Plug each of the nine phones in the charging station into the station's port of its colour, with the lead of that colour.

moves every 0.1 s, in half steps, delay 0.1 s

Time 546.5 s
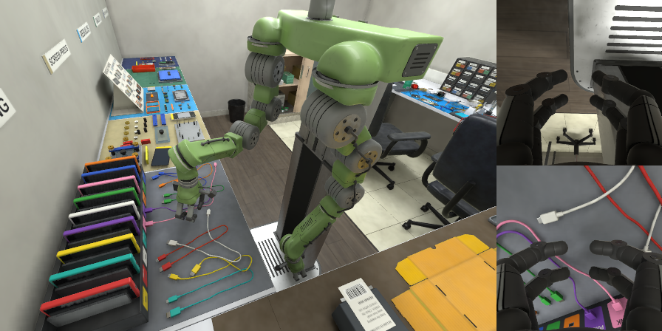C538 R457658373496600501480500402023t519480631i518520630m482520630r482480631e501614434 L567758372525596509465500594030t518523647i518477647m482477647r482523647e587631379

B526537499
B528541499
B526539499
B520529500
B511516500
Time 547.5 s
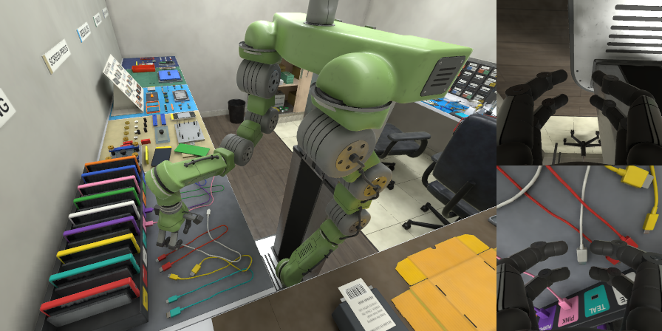C538 R451658348496600501479500402023t519480631i518520630m482520630r482480631e495614409 L561758347525596509465500594030t518523647i518477647m482477647r482523647e580631353

hold
hold
hold
hold
R501502502
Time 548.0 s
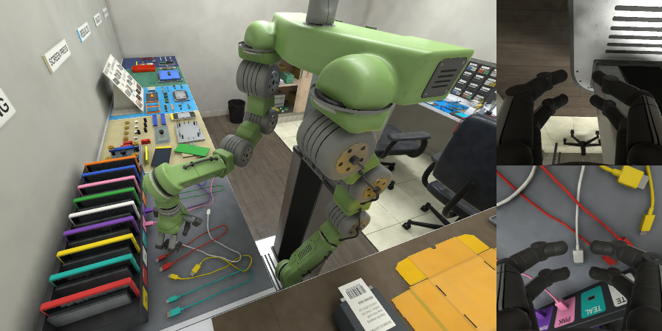C538 R451658347496600501479500402023t519480631i518520630m482520630r482480631e495614408 L561758346525596510465500594030t518523647i518477647m482477647r482523647e580631353

R500514502494498501500
R500528502490496500500
R501538504488494499500
R501540506488496499500
R499532506492498500500
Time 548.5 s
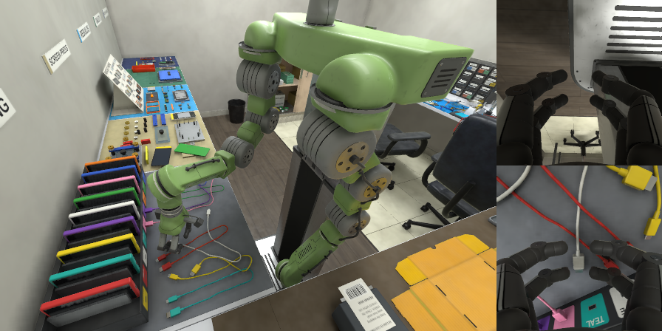C538 R451664347496600495482494402023t519480631i518520630m482520630r482480631e496619411 L561758346525596509465500594030t518523647i518477647m482477647r482523647e580631353

R500520502
hold
hold
hold
Rt500504500i500498500m500498500r500503500
Rt500506500i500495500m500495500r500505500
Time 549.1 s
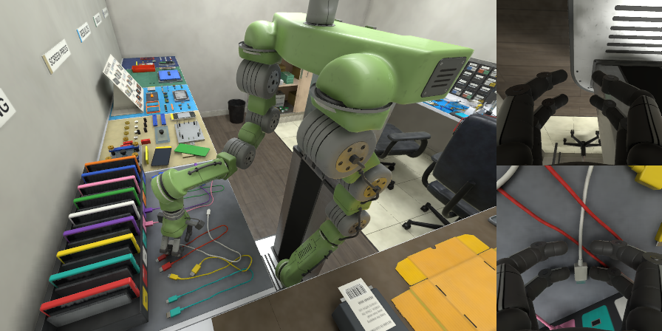C538 R451669347497600491483491402023t519480630i518520630m482520630r482480631e497622414 L561758346525596509465500594030t518523647i518477647m482477647r482523647e580631353

hold
R500500500t500504500i500495500m500495500r500505500
Ri500495500m500495500r500505500
Rt500502500i500495500m500501500r500501500
Rt500503500i500495500m500501500r500500499
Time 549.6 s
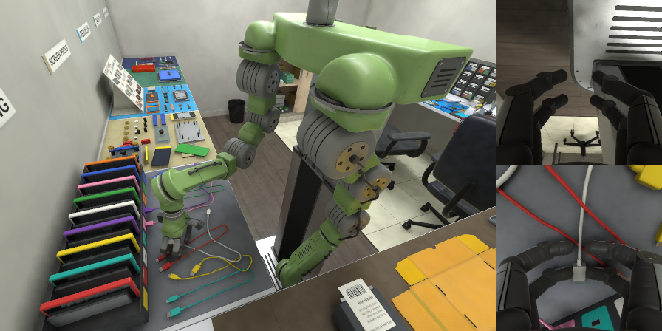C538 R451669347497600491483491402011t519487630i518514630m482515631r482485631e497622414 L561758346525596509465500594030t518523647i518477647m482477647r482523647e580631353

Rt500503500i500495500
Rt500504500i500495500
Rt500503500i500495500
Rt500504500i500495500
Ri500499500
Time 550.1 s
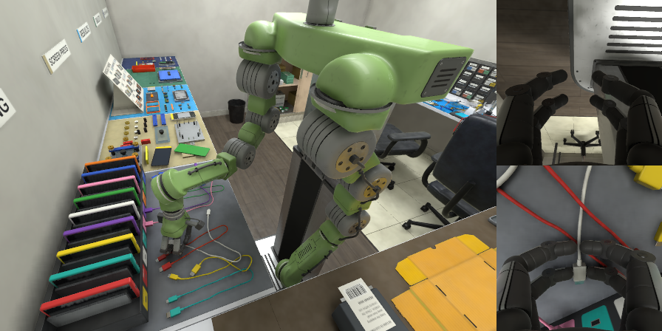C538 R451669347497600491483491402002t519491631i518509631m482516631r482484630e497622414 L561758346525596509465500594030t518523647i518477647m482477647r482523647e580631353

Rt500505499
Rt500506495i500488493m500489495r500510495
Rt500512490i500479485m500479487r500520488
Rt500517486i500472477m500473481r500527482
hold
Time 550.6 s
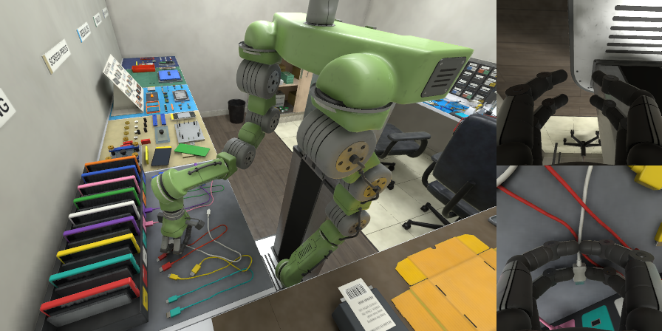C538 R451669347497600491483491402000t519493630i518507631m482513629r482486630e497622414 L561758346525596509465500594030t518523647i518477647m482477647r482523647e580631353

Rt500516487
hold
Rr500527481
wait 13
R500480502
R500460502
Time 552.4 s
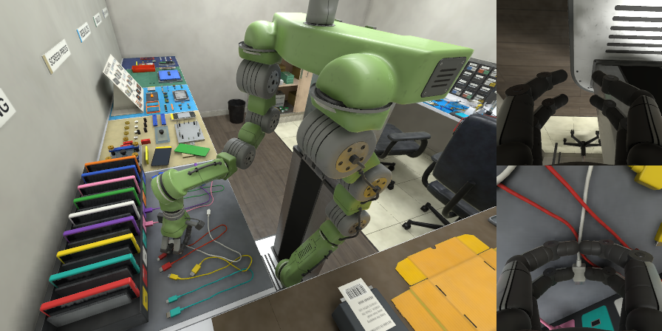C538 R451669347497600491483491402000t519493630i518507630m482513629r482486630e497622414 L561758346525596509465500594030t518523647i518477647m482477647r482523647e580631353

R502452500
R502456500
R501474502
R500492502
hold
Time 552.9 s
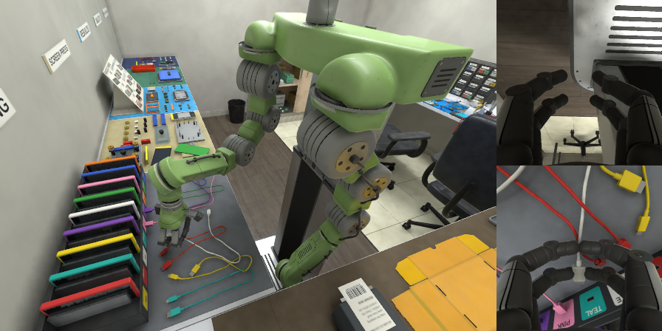C538 R451659347496600491483491402000t519493630i518507630m482513629r482486630e496617413 L561758346525596509465500594030t518523647i518477647m482477647r482523647e580631353

R500498500
hold
hold
hold
hold
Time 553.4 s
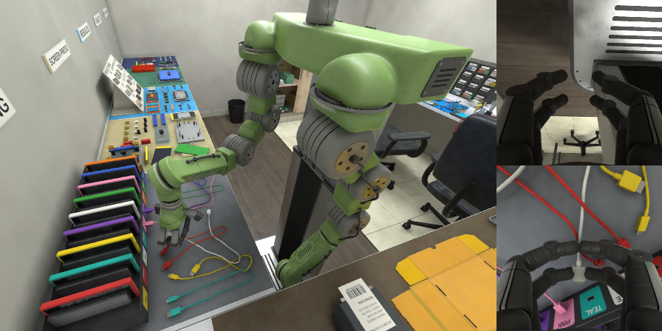C538 R451659347497600491483491402000t519493630i518507630m482513629r482486630e496617413 L561758346525596509465500594030t518523647i518477647m482477647r482523647e580631353

hold
hold
hold
hold
hold
hold
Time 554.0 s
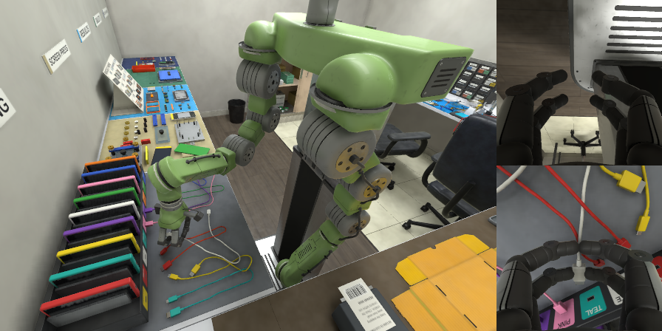C538 R451659347497600491483491402000t519493630i518507630m482513629r482486630e496617413 L561758346525596509465500594030t518523647i518477647m482477647r482523647e580631353

hold
hold
hold
hold
hold
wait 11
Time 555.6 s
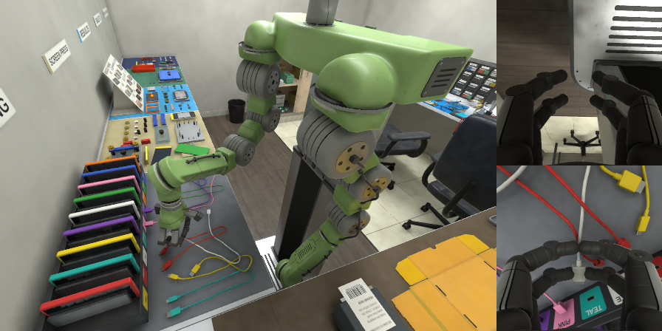C538 R451659347497600491483491402000t519493630i518507630m482513629r482486630e496617413 L561758346525596509465500594030t518523647i518477647m482477647r482523647e580631353

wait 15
Ri500473479
hold
hold
hold
Ri500473478
Rt500517487
hold
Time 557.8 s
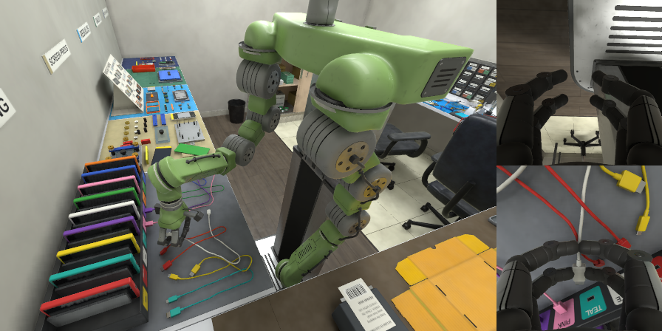C538 R451659347497600491483491402000t519493630i518507631m482513629r482486630e496617413 L561758346525596509465500594030t518523647i518477647m482477647r482523647e580631353

hold
hold
hold
hold
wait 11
R502508507502506499500
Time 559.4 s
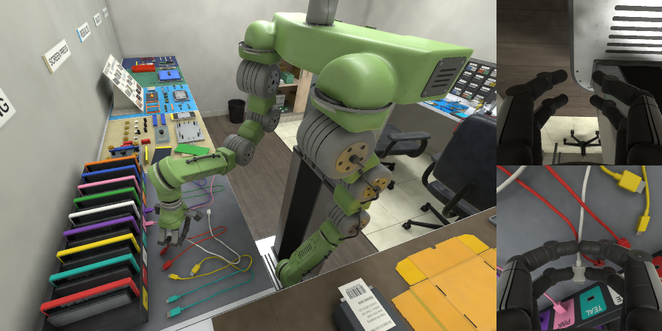C538 R451659347497600491483491402000t519493630i518507631m482513629r482486630e496617413 L561758346525596509465500594030t518523647i518477647m482477647r482523647e580631353

R505518514506512499500
R506530518509518498500
R509538521511522497500
R507534520509518498500
R503522513504510499500
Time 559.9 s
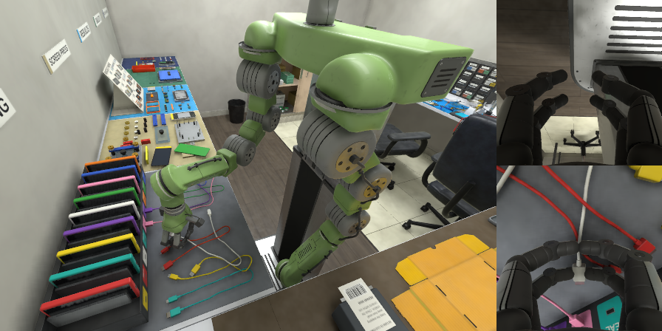C538 R452666351498600499469498405000t519493630i518507631m482513629r482486630e497618413 L561758346525596509465500594030t518523647i518477647m482477647r482523647e580631353

R502512507502504499500
hold
hold
R500498500
hold
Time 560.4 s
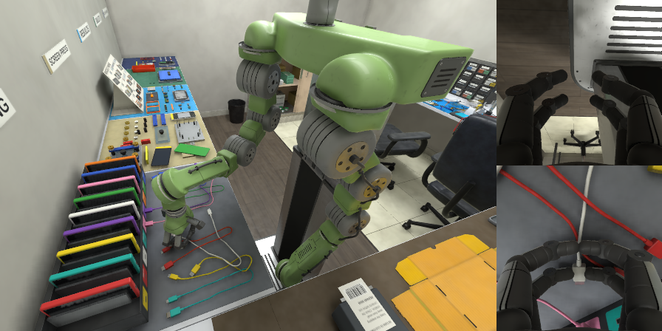C538 R453668353498600501466500406000t519493630i518506631m482513629r482486630e498618414 L561758346525596509465500594030t518523647i518477647m482477647r482523647e580631353

hold
hold
hold
hold
Rt500511490i500480484m500480487r500521486
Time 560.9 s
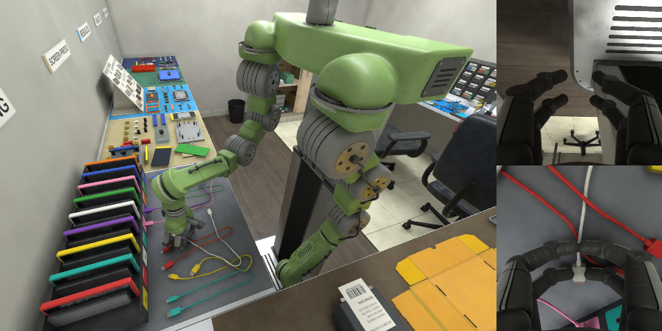C538 R452668352498600501466500406000t519493630i518506631m482513629r482486630e497618414 L561758346525596509465500594030t518523647i518477647m482477647r482523647e580631353

Rt500499497i500497495m500493496r500508495
Rt500489501i500511500m500505501r500496500
Rt500487501i500515500m500507501r500494500
Rt500487502i500516502m500508502r500493501
Rt500495500i500508501m500505501
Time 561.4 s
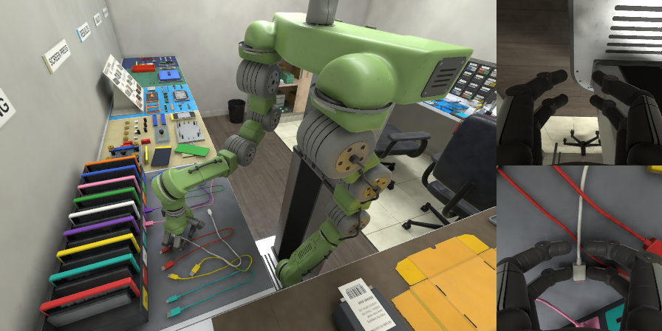C538 R452668352498600501466500406017t519482631i518516630m482518630r482482630e497618414 L561758346525596509465500594030t518523647i518477647m482477647r482523647e580631353

Ri500502500m500501500r500499500
Ri500499500
R500498502
hold
R500498500
R500496500
R502492500
R502488500
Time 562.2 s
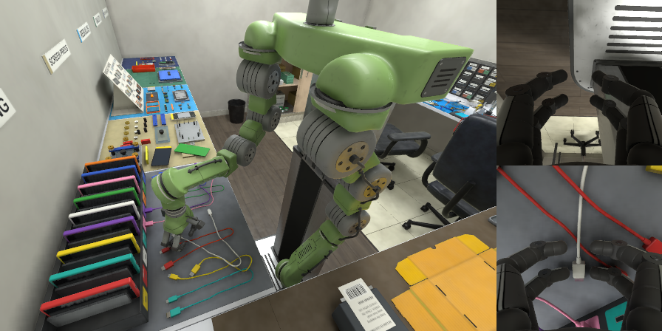C538 R452667352498600501466500406024t519480631i518520630m482520630r482480631e497618414 L561758346525596509465500594030t518523647i518477647m482477647r482523647e580631353

R502482500500500502500
R502476500
R502478500501500502500
R502486500
R500494500501500502500
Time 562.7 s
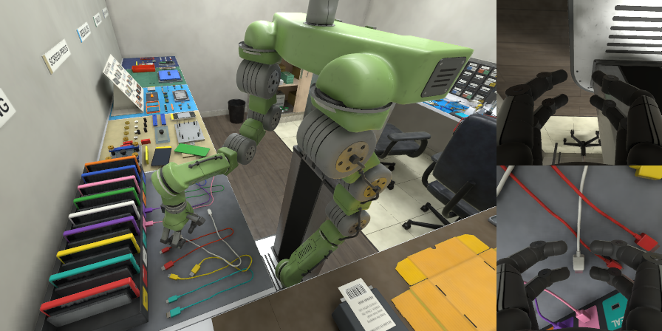C538 R453663352497600501466500406024t519480631i518520630m482520630r482480631e498616414 L561758346525596509465500594030t518523647i518477647m482477647r482523647e580631353

hold
hold
R490508508498502501500
R479518511495502503500
R479526511496500501500
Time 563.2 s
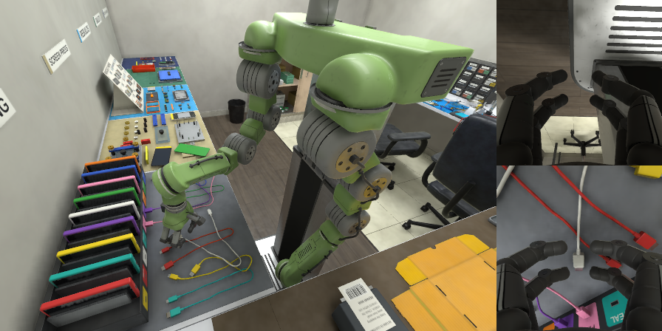C538 R452663353495600501466499406024t519480631i518520630m482520630r482480631e498616414 L561758346525596509465500594030t518523647i518477647m482477647r482523647e580631353

R486528507496500501500e501524506 Le498500500
R498520501
R507512498
R517506496
R522502495
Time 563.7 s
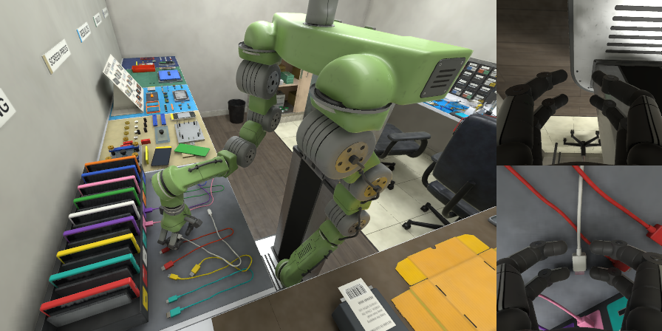C538 R449668354495600498465496406024t519480631i518520630m482520630r482480631e498621415 L561758346525596509465500594030t518523647i518477647m482477647r482523647e580631353

R517500496
R509500496
hold
hold
hold
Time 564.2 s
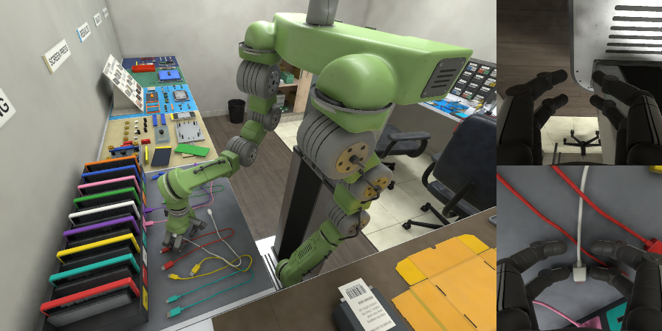C538 R453669353494600498465496406024t519480630i518520630m482520630r482480631e499621416 L561758346525596509465500594030t518523647i518477647m482477647r482523647e580631353

hold
Rt500502500i500497500m500497500r500503500
Rt500505500i500495500m500495500r500505500
hold
Ri500495500m500495500r500505500
Rt500503500i500495500m500495500r500505500
Ri500495500m500499500r500501500
Rt500503500i500495500m500501500r500499500
